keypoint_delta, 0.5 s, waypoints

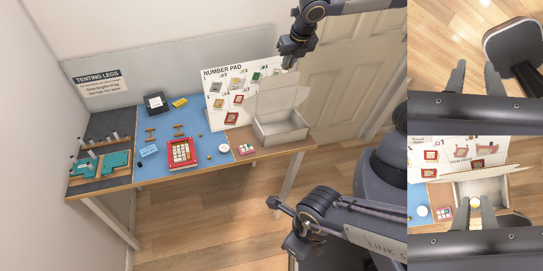R 270 390 715, -4 94 34, 99 0 12, 14. L 182 615 172, 0 100 0, 73 0 69, 27. Base. Camera 1590, -7 71 70, 100 10 0

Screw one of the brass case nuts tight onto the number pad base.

R500500500507500500492500499 L500500500500500500500500500 B638547427
